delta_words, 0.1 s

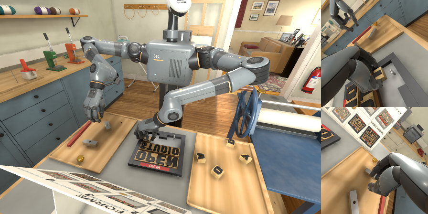R -285 426 547, 0 100 0, -21 0 -98, 18, tips 17 30 123, 25 64 125, 6 64 125, -13 40 67. L -55 503 499, -5 100 1, 98 5 -19, 36, tips 17 -19 123, 26 -72 125, 6 -72 124, -14 -43 56. Base. Camera 538, 1 55 84, 100 -2 0

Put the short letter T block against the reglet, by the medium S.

R right 0t500500500i500500500m500500499r500500500 L right 0 tipaway 0 open 2t500499500i500498500m500499500r500500500 B500500500
